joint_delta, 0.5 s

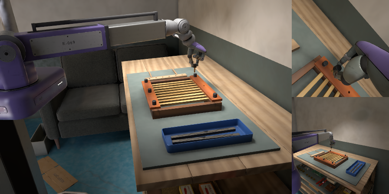R joints -35 89 242 -1 -56 5, 716 482 143, -8 -1 -100, 86 51 -7, 0, tips 15 34 122, 16 60 122, 7 33 70, -8 29 64, -17 31 56. Torso joints 686. Base. Camera 663 -749 521, -16 90 -41, 99 14 -7

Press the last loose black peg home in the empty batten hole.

R578483480535531403500t503524490i503481493m500500500r500500499l500500501 B500500500
